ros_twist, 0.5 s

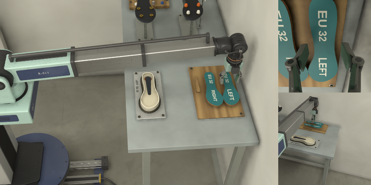R 1053 19 845, 0 0 -100, 100 5 0, 61. Base. Camera 589 -1201 2212, 2 65 -76, 100 -6 -2

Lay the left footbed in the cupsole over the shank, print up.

twist: {linear: {x: 0.000, y: 0.000, z: -0.019}, angular: {x: 0.00, y: 0.00, z: 0.00}}
gripper: {position: 0.060}
cmd_vel: {linear: {x: 0.000, y: 0.000}, angular: {z: 0.000}}
